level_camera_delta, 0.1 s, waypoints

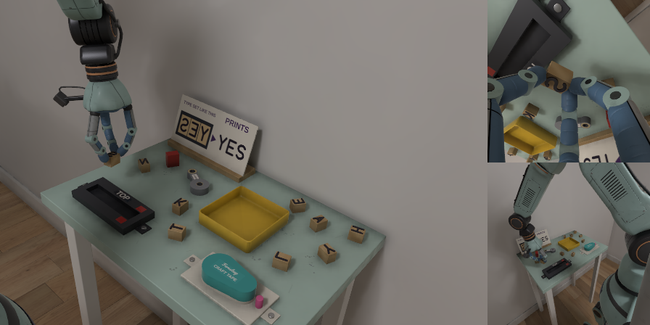R -235 470 800, 13 98 -15, 45 8 89, 18, tips 0 -34 147, 7 5 147, -7 5 147. Base. Camera 550, 4 52 86, 100 -7 0

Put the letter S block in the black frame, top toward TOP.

R482513463496521502486t500511497i495493496m505493496 B499500500
